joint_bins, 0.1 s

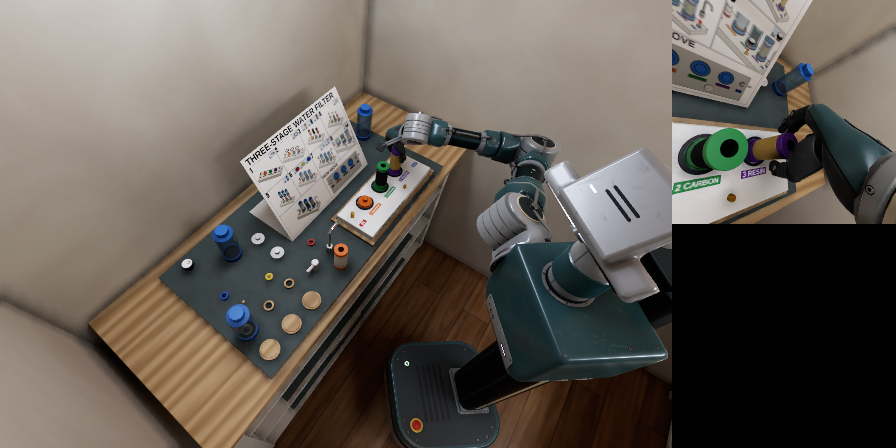R joints 113 131 -107 118 40 -86 54, 189 -628 127, -19 -8 -98, 33 -94 1, 46, tips 14 16 124, 24 76 125, 6 77 125, -10 41 58, -22 41 53. Torso joints 671. Base. Camera 429 215 954, -2 -57 -82, -100 5 0

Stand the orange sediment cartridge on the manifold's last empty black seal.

128 128 128 129 128 128 129 129 128 128 128 128 128 128 128 128 128 128 128 128 128 129 130 128 128 128 128
